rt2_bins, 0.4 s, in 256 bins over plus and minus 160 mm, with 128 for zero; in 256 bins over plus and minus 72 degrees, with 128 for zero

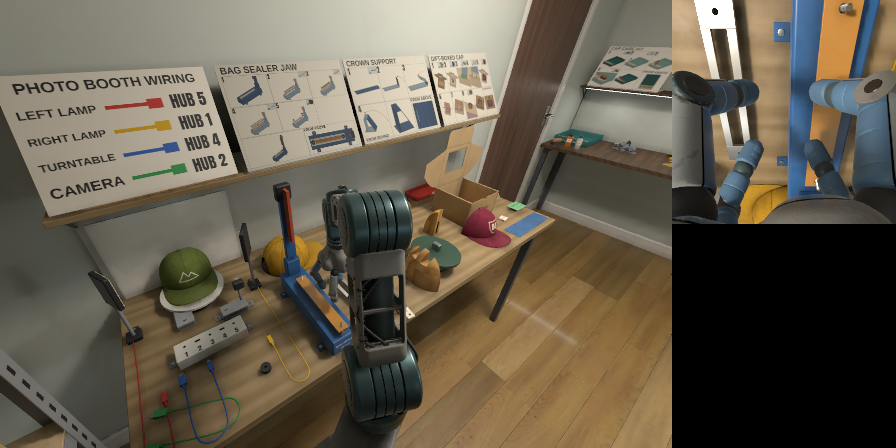R 367 -394 128, 0 0 -100, 89 46 0, 67, tips 0 -43 157, 43 0 157, 0 43 157, -43 0 158. Base. Head -52 33. Camera -5 92 751, 51 -66 -55, -79 -61 0

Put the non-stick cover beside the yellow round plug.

0 112 166 147 127 127 127 149 128 128 128 128 128 128 128 128 128 128 128 128 128 128 128 128 128
